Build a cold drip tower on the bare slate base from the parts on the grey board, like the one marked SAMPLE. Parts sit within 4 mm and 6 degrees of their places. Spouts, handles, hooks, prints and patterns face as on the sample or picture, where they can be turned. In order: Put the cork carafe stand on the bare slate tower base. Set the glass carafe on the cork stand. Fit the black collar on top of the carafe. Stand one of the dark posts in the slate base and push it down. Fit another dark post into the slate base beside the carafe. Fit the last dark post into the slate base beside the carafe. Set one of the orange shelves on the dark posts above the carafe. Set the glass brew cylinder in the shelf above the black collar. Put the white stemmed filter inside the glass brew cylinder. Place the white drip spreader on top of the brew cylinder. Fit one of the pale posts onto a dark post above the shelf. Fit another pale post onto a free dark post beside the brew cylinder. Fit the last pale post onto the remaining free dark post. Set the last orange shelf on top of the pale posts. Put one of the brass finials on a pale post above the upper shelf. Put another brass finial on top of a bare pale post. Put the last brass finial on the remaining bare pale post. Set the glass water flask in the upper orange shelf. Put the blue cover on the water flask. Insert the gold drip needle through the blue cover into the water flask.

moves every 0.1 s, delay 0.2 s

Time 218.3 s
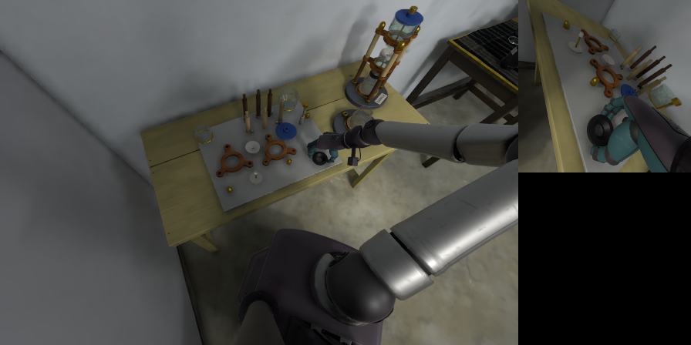C563 R558682358500600500410500544056t515511624i524582625m506582625r490540566l479539560e607569290

Rt500508500i499497500m500498500r500500498l500501498
Rt501514499i499495500m500497499r500500497l501500497
Rm500496499l501501497
Ri500493500m500494499r500500497l501501497
Rr500500497
Rl500500498
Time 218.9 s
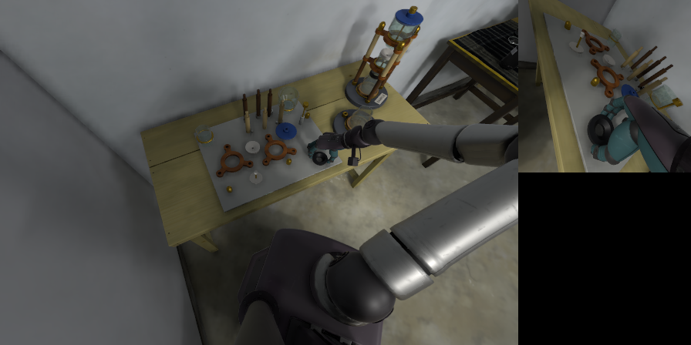C563 R558682358500600500410500543053t515513624i524581625m506581625r490540563l479539557e607569290

Ri499493499r500500497l500500498
R500498500
R501492500500501500500r500501497l500501498
R503484502
R510474508500503500500
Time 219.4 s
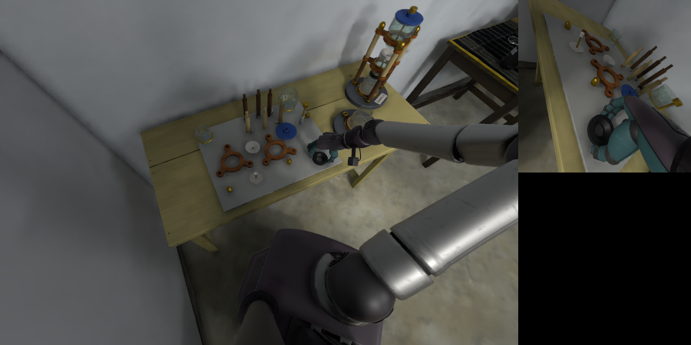C563 R558682358500600500410500543053t515512624i524580625m506580625r490540559l479540554e607569290

R518466516500504500500t500512499r500501499l500501498
R529461526500507500500
R537460533500508500500
R543461538500510500500r499501499
R546464540500511500500
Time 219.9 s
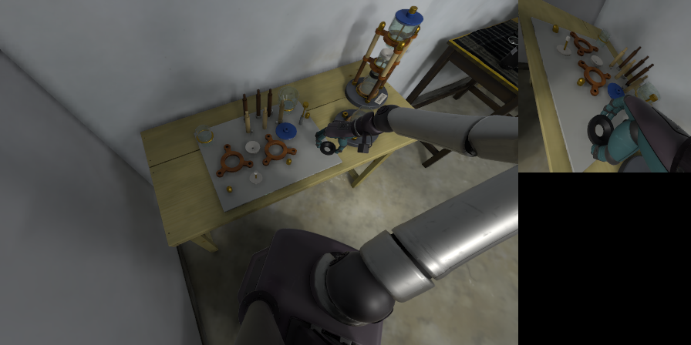C563 R565670365500600500413500549053t515512624i524580625m506580625r490542557l478542551e605563287

R547467541500511500500
R547471542500511500500
R548475542500511500500
R547480542500511500500
R543488538500510500500
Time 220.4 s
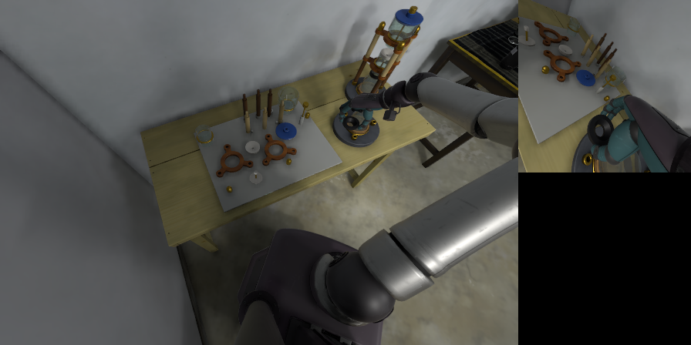C563 R585655383500600500422500562053t515512624i524580625m506580625r490542556l478542551e603563289

R536496531500509500500
R525505521500506500500
R515510512500504500500
R506509505
R502505501
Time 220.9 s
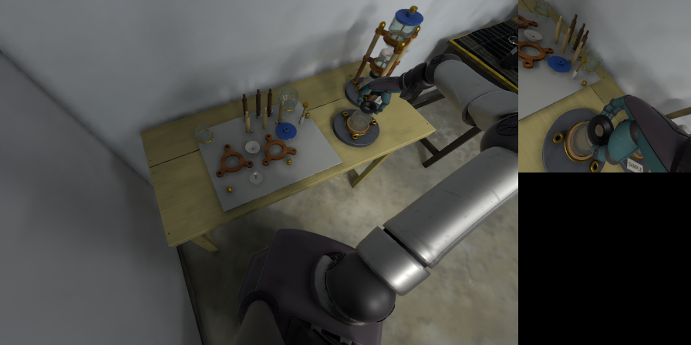C564 R601651395499600499430500571053t515512624i524580625m506580625r490542556l478542551e603570296

R501501500501500499500
hold
hold
R499499499
R499501499501500499500
R499502499
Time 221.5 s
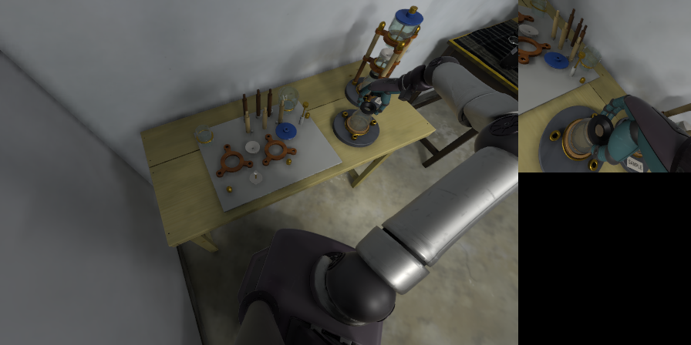C563 R603655398500600500431500572053t515512624i524580625m506580625r490542556l478542551e603574299

R499504499t502512499r500501500
R499505499
R500506499
R500505499
R500505499
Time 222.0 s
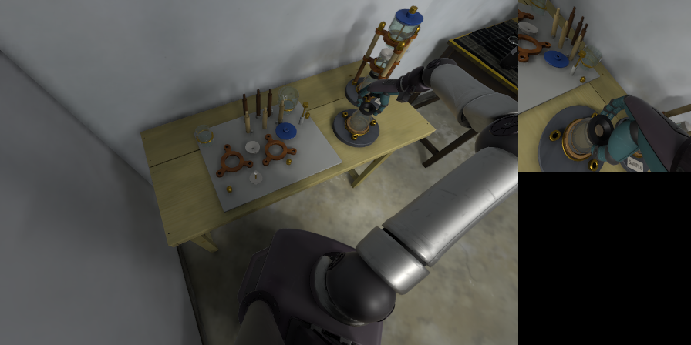C563 R602656398501600500431500572053t516512624i524580625m506580625r490543556l478542551e604574299

R500505499
hold
hold
hold
Rt500509500i500495500m500496500
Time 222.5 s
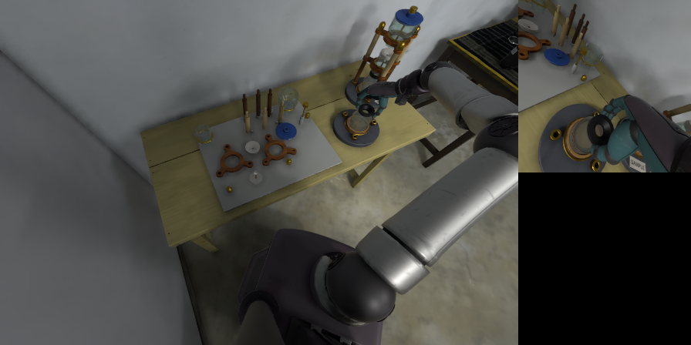C563 R603659398501600500431500572053t516512624i524580625m506580625r490543556l478542551e604576300

R500499499t500503500i500498500m500499500
Rt500499500i500501500m500501500
Rt500497500i500503500m500503500
Rt500495500i500505500m500505500
Rt500494500i500507500m500507500r500498503l500498504
Rt500496500i500505500m500505500r500499503l500499503
R499498499r500498507l501498506
R499492499r500500504l501499504
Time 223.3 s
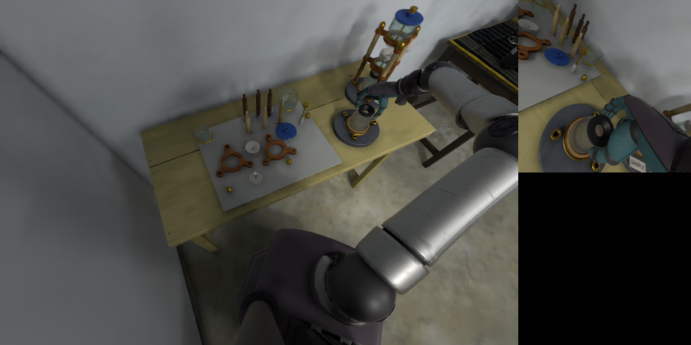C563 R603659398501600500431500572064t516507625i524586625m506586625r490543557l478541551e604576300

R498485500t500501500r500500504l500500503
R491479500r500500502l500500502
R481477501500498500500t500506500i500494500m500494500r500499503l501500502
R464478502500496500500t499511500i500488500m500488500
R450481503500494500500t499511500i500488500m500488500
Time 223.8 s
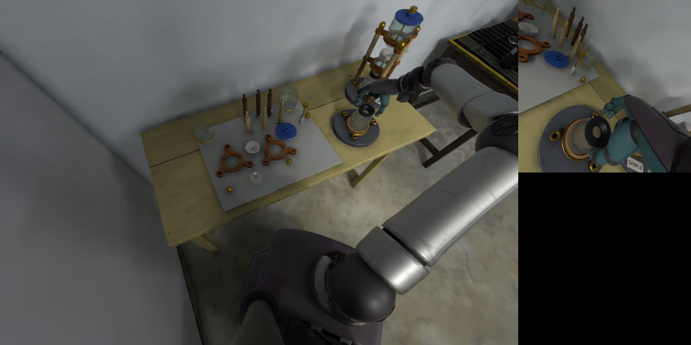C563 R602655398501600500431500572068t516506625i524588625m506588625r490541564l478540558e603574299

R439484504501494500500t500511500i500488500m500488500l500500501
R434487504501493500500t500510500i500489500m500489500
R432490505501493501500t500509500i500495500m500495500
R432491505500493501500t500503500i500496500m500496500
R432492505500493501500i500499500m500499500
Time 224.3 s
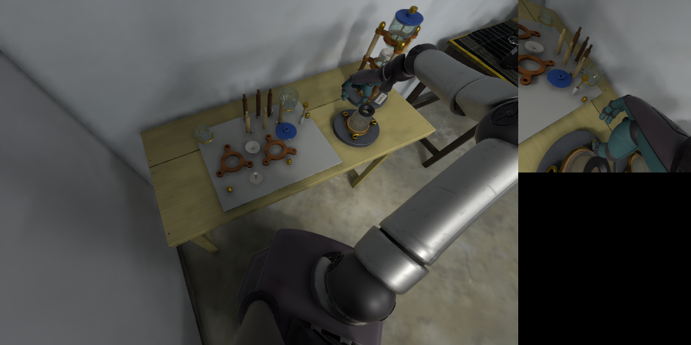C563 R581647399501600501426500567036t515520625i524571626m506571625r490540566l479539560e596566300

R432492504500493501500t500503499i499496499m500496499r500500499l500500499
R432493504501492501500t500501500i500499500m500499500r500500501l501500500
R432493504501493501500t500505499i499498499m500498499r500500499l500500499
R432494504501493501500t500501500i500501500m500501500r500500501l501500500
R432494504500493501500
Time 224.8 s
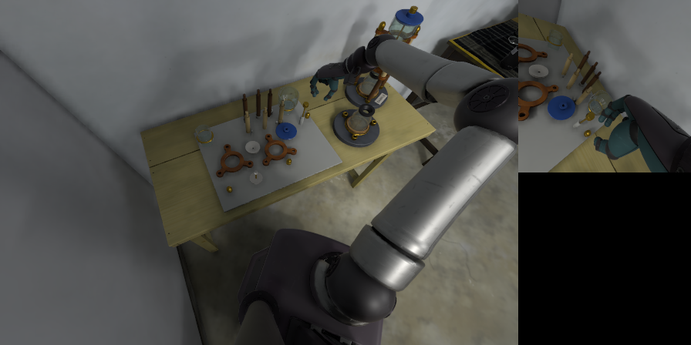C563 R552644402499600501419499558025t515526624i524566625m506566625r490540566l479539559e586562306

R432494505500492501500l500500501
R432495505501492501500
R433495505501493501500
R433495504501493501500
R434496504500493501500
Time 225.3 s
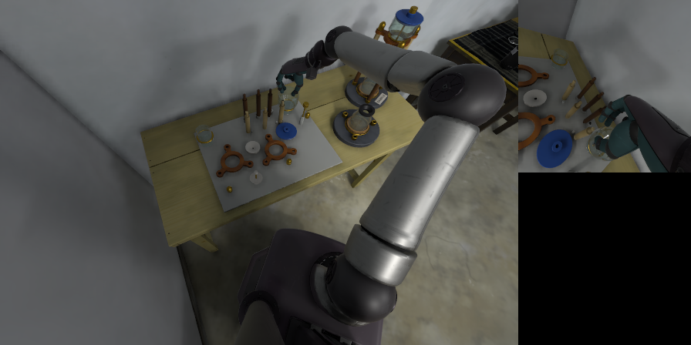C563 R522642405498600501413498549025t515527624i524567625m506567625r490540567l479539560e574563313

R436497504500493501500
R445498503500494501500
R455500502501495501500
R469504501
R480507500
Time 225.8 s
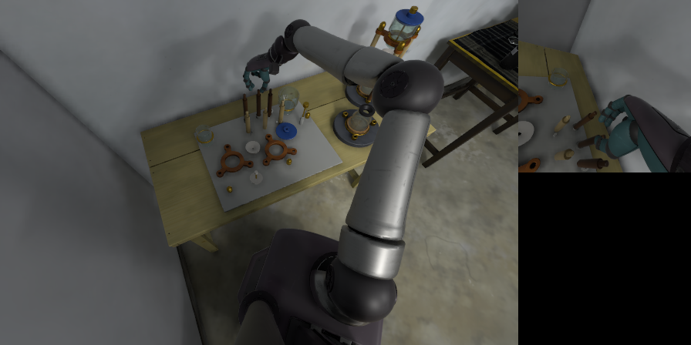C563 R494641407497600501408497539025t515527624i524567625m506567625r490540567l478539560e559567321

R490506500
hold
R500500499500499500500
hold
hold
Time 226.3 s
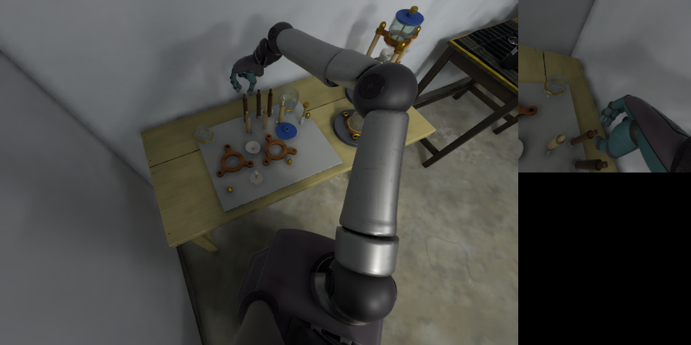C563 R485643408497600502407496537025t515527624i524567625m506567625r490540567l478539560e553570324

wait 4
R502499498
hold
hold
hold
R500499499
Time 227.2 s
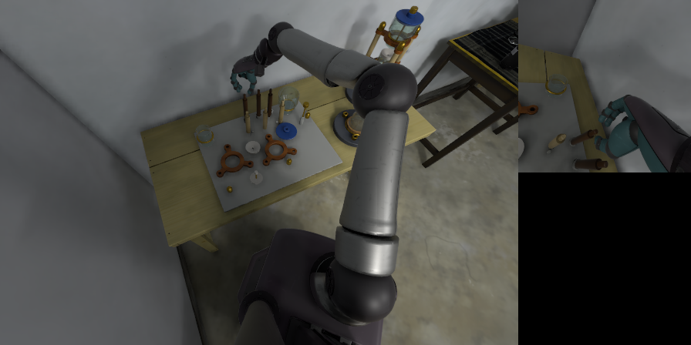C563 R485643408497600501407496536025t515527624i524567625m506567625r490540567l478539560e554571324

hold
R500501499
R501505498501500501500
R501511497
R501517497
R500521498
R500523499
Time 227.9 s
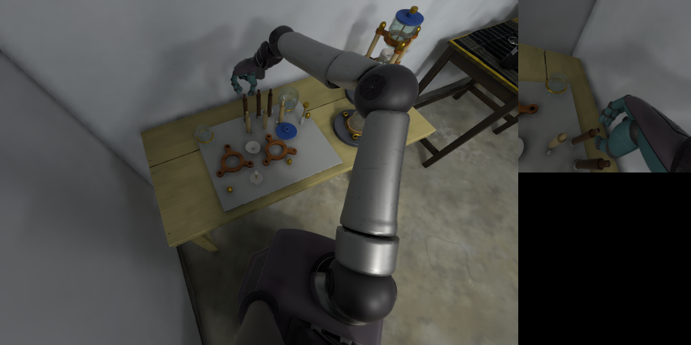C563 R486645407496600502407495536025t515527624i524567625m506567625r490540567l478539560e554571324

R501522499t500504500i500496500m500496500
R501518499
R501512499t500504500m500496500
Rt500504500i500496500m500496500
Rm500496500
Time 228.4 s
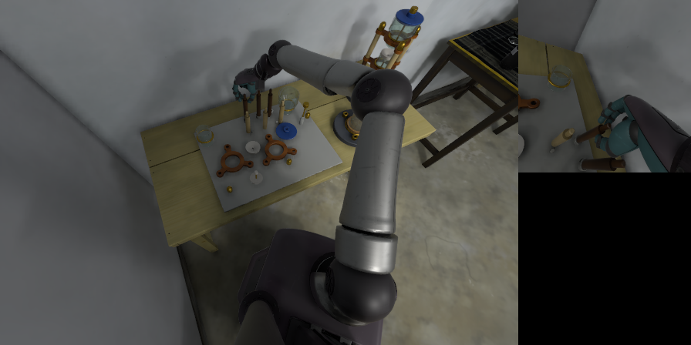C563 R485655407496600502407495536019t515530624i524564625m506564625r490540567l478539560e555575326

Rt500504500i500496500m500496500
Rt500499500i500501500m500496500
Rm500496500
Rt500502500i500499500m500501500
Rt501508498i499495499m500499499r500500498l501500499
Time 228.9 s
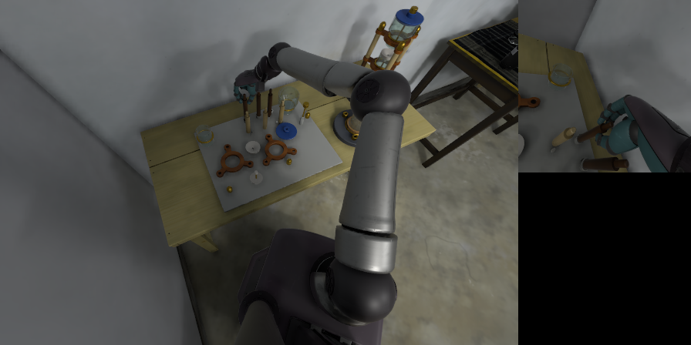C563 R485656407496600502407495536013t515532625i524562625m506558625r490540567l478539560e555576326

Rt501511497m500498498r500500497l501500497
Ri499495498
Ri499493498m500497499r500500497l501500497
Rt501510497i499492498m500497499r500500497l501500497
R500495499r500500497
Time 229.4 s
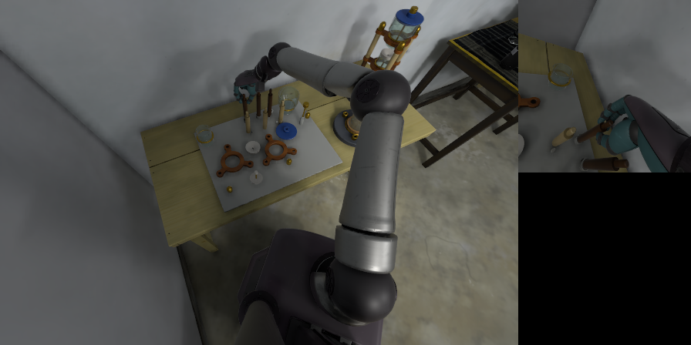C563 R485656407496600502407495536010t515535624i524562625m506557624r490540564l479539557e555576326

R500488499r500500497l500500498
R500477499t502510497r500500497l500500498
R501465498
R501453498r500501497l500501498
R501441499
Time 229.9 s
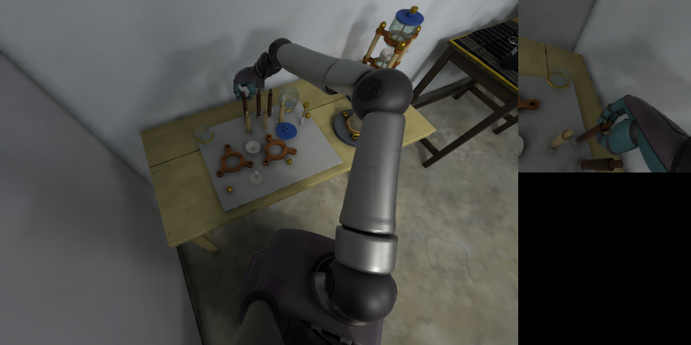C563 R485652407496600502407495536009t514535624i524561626m506556624r490540559l479539554e555574326

R501435499
R501432499
R508438498499501500500r499501499l500501499
R519448498499502500500
R535462497500503500500
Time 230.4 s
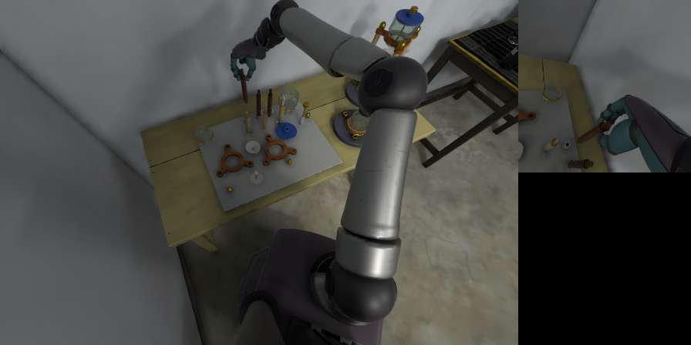C563 R486626407496600502407495536009t514535624i524561626m506556624r490541557l479540552e553565321

R550474496500505500500r500502499
R561483495500506500500
R567490495499506500500
R569496495499506500500
R570499495500506500500
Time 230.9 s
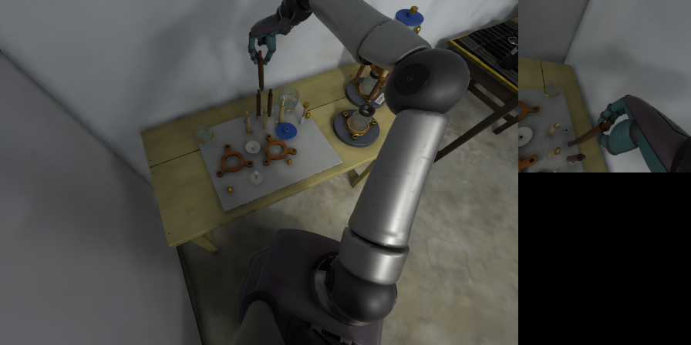C563 R504612406496600502409495542009t514535624i524561626m506556624r490543556l478541551e559558314

R570501495500506500500
R569501495500506500500
R569503495500506500500
R569504495500507500500t503510497i498492497
R569504494500507500500
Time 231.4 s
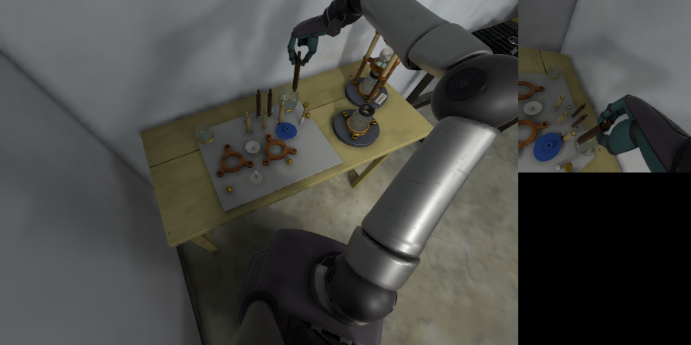C563 R533612405496600502414495550009t514535624i524561626m506556624r490543556l478541551e573555306

R569505495499506500500
R569506495500506499500
R569507495500506499500
R568507495500507499500m500499500
R568507495500506500500
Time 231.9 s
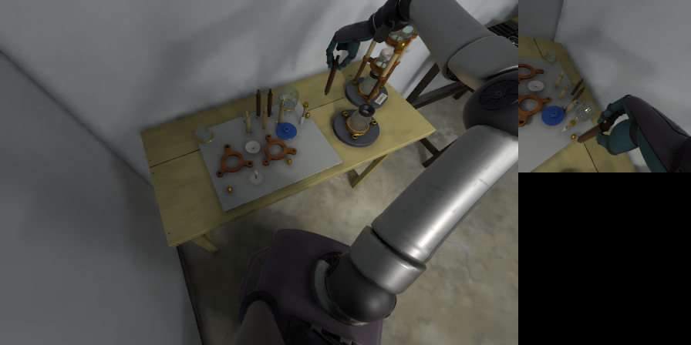C563 R563615403496600502419496558009t515534624i524561625m506556624r490543556l478541551e584556301

R568508495500506500500
R568508495500506500500
R568510495500507500500
R567511495499507500500
R564514495500506500500
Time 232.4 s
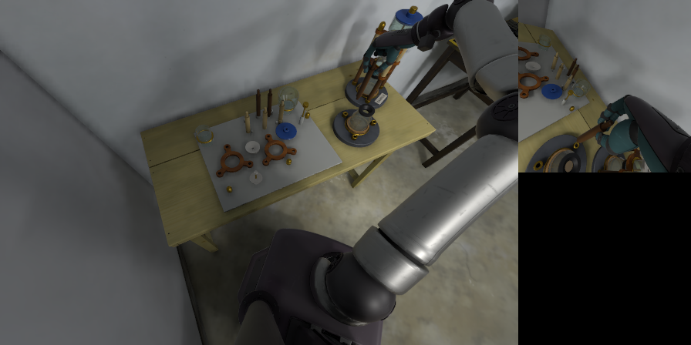C563 R592618401497600503425496566009t515535624i524561625m506556624r490543556l478541551e593562299

R558515496500505500500
R546519496500504499500
R530522497
R515530498
R505539499
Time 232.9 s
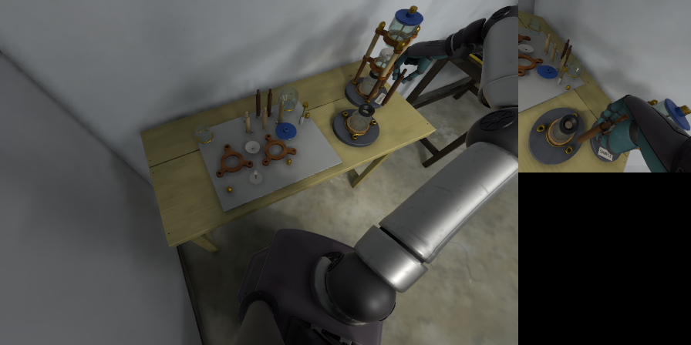C564 R617624398497600503430496571009t515535624i524561625m506556624r490543556l478541551e600573300

R501543499500501500500
R499539499
R499530498
R499521498
R499514499
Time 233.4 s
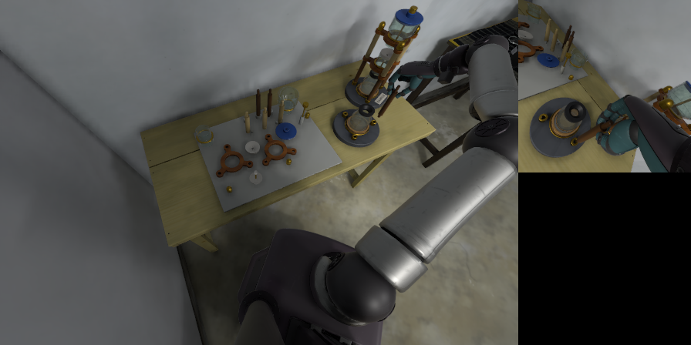C564 R619640398497600502431496572009t515535624i524561625m506556624r490543556l478541551e604578301

hold
hold
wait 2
R500499499
hold
R501501499501500501500
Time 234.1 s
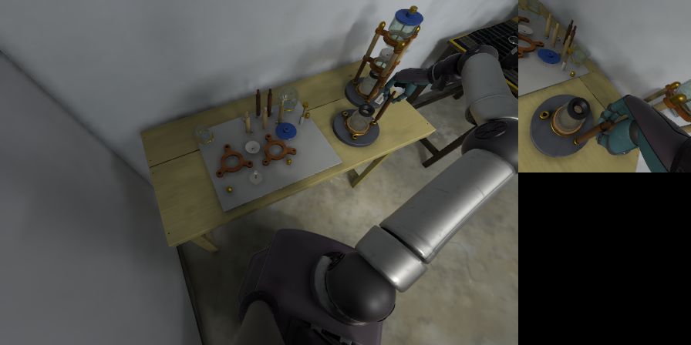C564 R619645398497600503431496572009t515535624i524561625m506556624r490543556l478541551e605580301

R502502500502500502500
R502504500502500503500
R501505500
R500505499
R500505499t502509497i499491497
R500505499501500500500
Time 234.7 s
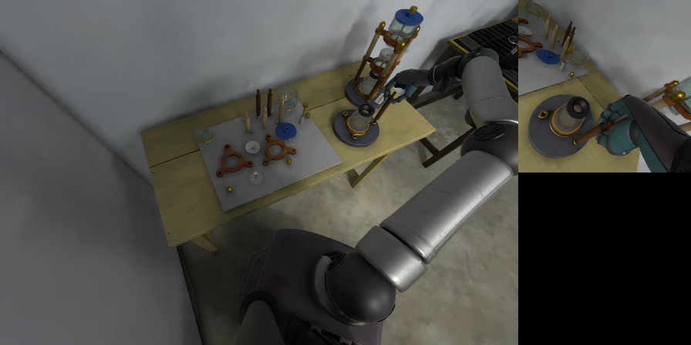C564 R620646398494600504431493572009t515535624i524561625m506556624r490543556l478541551e606582301

R499505499
R499503499
Rt502510497i498491497m500498499
Rt503512497i498490497m500497499
Rt503513496i498489496
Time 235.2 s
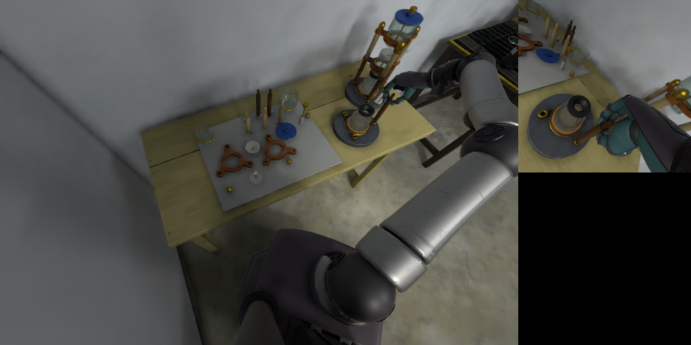C563 R621650400494600505431492572009t515535624i524561625m506556624r490543556l478541551e607585302

hold
Rt502510497i498492497m500498499
R500500499t501503499i499497499m500499499
R499499499t500499500i500501500m500501500
R499498499t500497500i500503500m500503500
R499497499t500495500i500505500m500506500
R500492499t500491500i499508500m500513500r500498504l500500503
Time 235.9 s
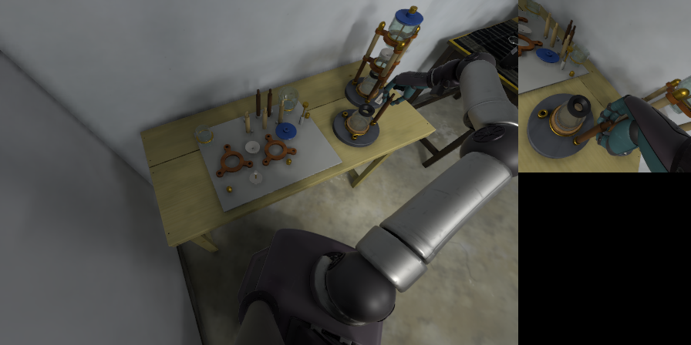C563 R621650400494600505431492572011t515534624i525562625m506556624r490543556l478541551e607585302

R500486499t500493500i499505500m500510501r500499504l500499503
R500477499501500501500i499502500m500506501r500498507l501498506
R500471498r500500504
R504471496502500501500r500500504l500500503
R508476494r500500502l500500502
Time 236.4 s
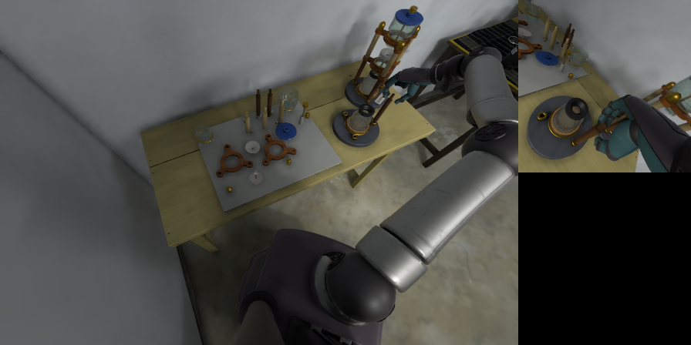C564 R620643399494600506431492572029t514525624i524569625m506569625r490541562l478540556e606582300

R512486492t501500501r500500502l500500502
R512495492
R509501493r500499501
R504501496r500499501
hold
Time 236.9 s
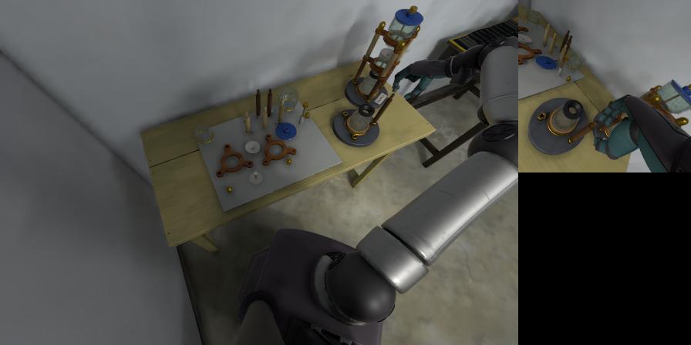C563 R625637398493600507432490572029t515525625i524569625m506569625r490541565l478539559e606581300

hold
hold
hold
hold
R498499500
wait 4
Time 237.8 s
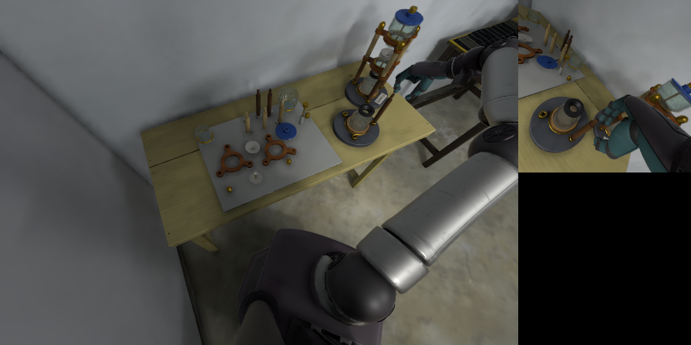C564 R624636396493600507431490572029t515525625i524569625m506569625r490540566l478539559e607580298

R499503498501500500500
R499506497
R500509497
R500510498
R501514499
R501516499
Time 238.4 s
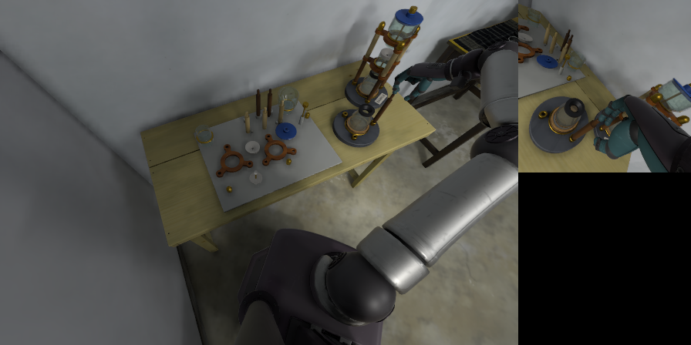C564 R624637396493599508431489572029t515525625i524568625m506569625r490540566l478539559e607579297

R501517499
R501518499
R500515499
R501513498i500501501
R501509498
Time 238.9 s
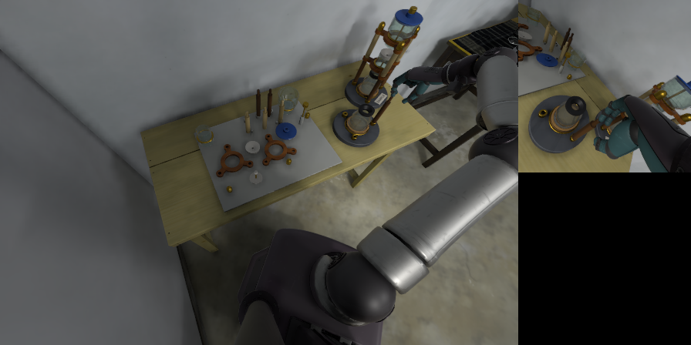C563 R625642398492599509432488572028t515525625i524568625m506569625r490540566l478539559e608583300

R501505498i500501502
R500501499
R499497499
R499497499
hold
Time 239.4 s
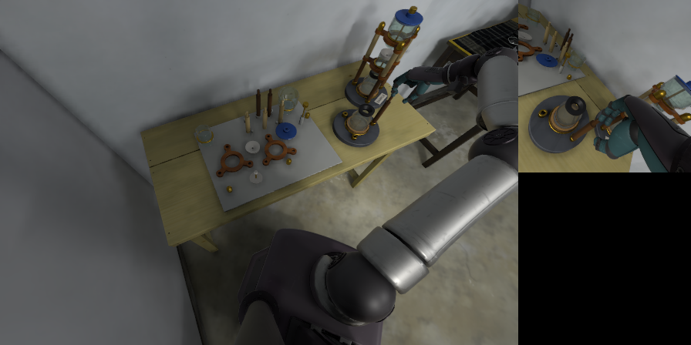C563 R625642398492599509432488572029t515525625i524569626m506569625r490540566l478539559e608583300

hold
Ri500500499
hold
R499496499i500500499
R497490499
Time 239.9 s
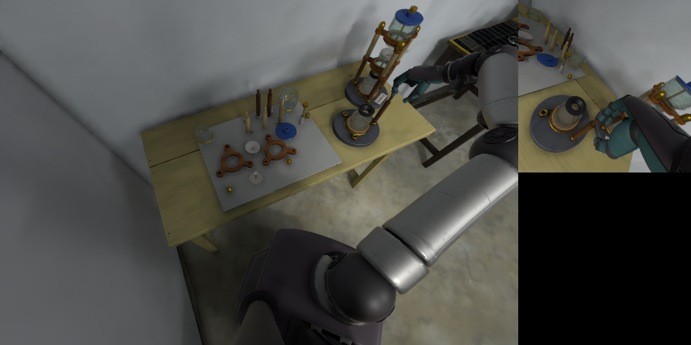C564 R624640396493599508431489572029t515525625i524569626m506569625r490540566l478539559e608581298

R488486500500499500500t500501500i500498500m500499500
R474486502500498500500
R458491504500497500500i500499500m500499500
R444494506500497500500e490477495
R435497507500496499500
